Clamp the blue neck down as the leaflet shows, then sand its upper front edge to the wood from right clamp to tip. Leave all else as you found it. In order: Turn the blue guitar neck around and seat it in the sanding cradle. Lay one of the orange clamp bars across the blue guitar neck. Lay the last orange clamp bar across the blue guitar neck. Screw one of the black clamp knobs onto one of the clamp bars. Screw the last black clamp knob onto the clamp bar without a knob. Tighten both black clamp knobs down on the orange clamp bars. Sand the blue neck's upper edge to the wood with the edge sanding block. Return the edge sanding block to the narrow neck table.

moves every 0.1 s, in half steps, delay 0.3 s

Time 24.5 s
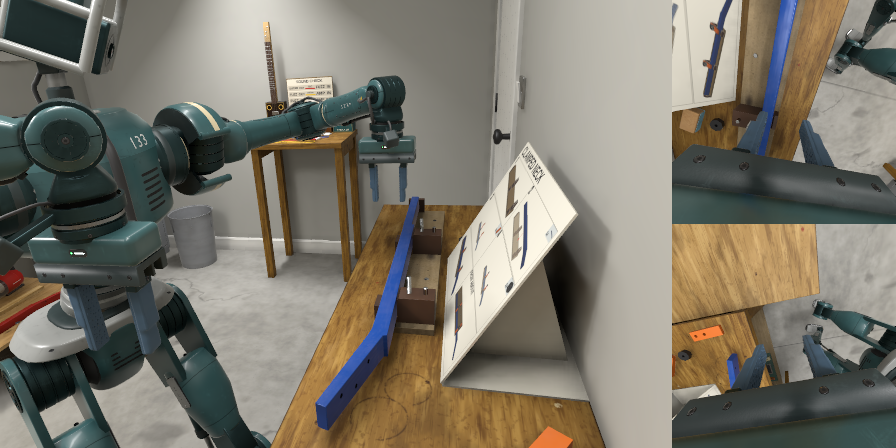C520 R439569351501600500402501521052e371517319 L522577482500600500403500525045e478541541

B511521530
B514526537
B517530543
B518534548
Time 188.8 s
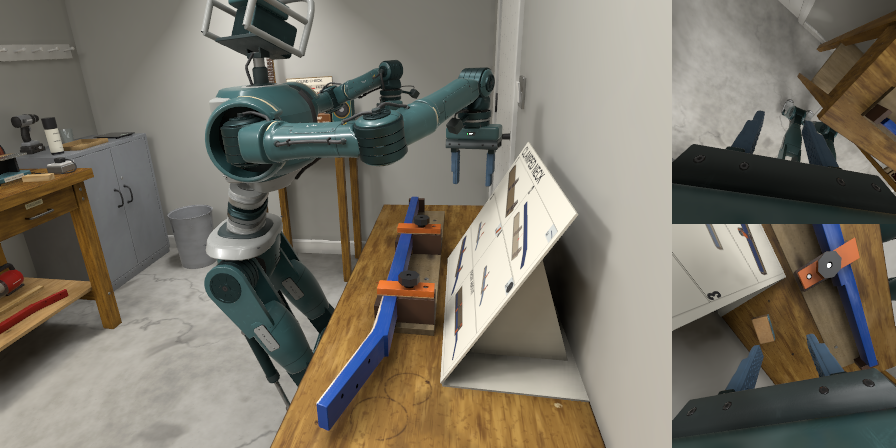C520 R571577502500600500413500550062e516538453 L541574625499600501512501401053e492542678

hold
hold
hold
hold
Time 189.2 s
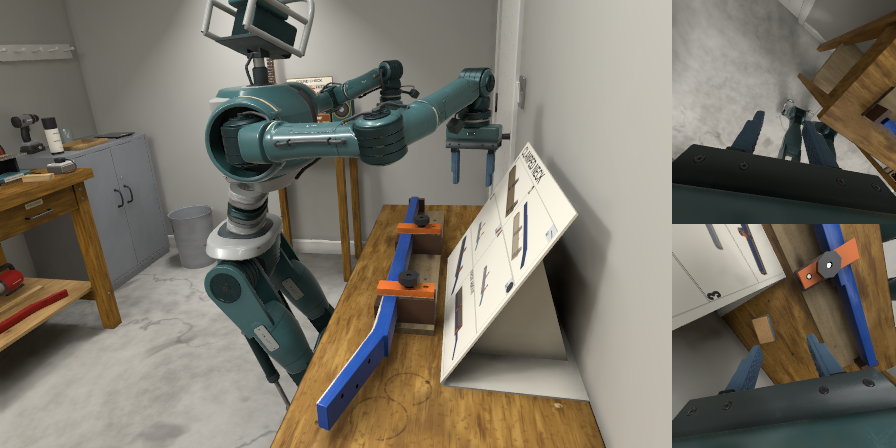C520 R571577502500600500413500550062e516538453 L541574625499600501512501401053e492542678

done
